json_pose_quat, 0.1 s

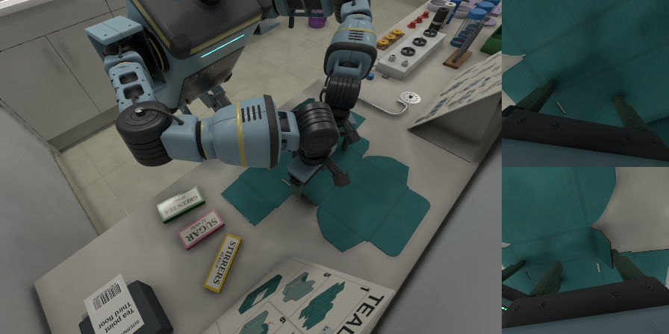R 620 -112 68, 0 14 -99, 0 -99 -14, 90. L 571 41 15, 1 0 -100, -62 -78 0, 110. Base. Camera 773 -436 595, -45 38 -81, 70 71 -5
{"right": {"position": [0.620, -0.112, 0.068], "rotation": [0.071, -0.997, 0.000, 0.000], "gripper": 0.090}, "left": {"position": [0.571, 0.041, 0.015], "rotation": [0.001, 0.944, -0.329, 0.004], "gripper": 0.110}, "base": [0.000, 0.000, 0.000]}

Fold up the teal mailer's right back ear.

{"right": {"position": [0.622, -0.098, 0.074], "rotation": [0.113, -0.994, 0.000, 0.002], "gripper": 0.067}, "left": {"position": [0.569, 0.043, -0.003], "rotation": [-0.003, 0.943, -0.333, -0.001]}}
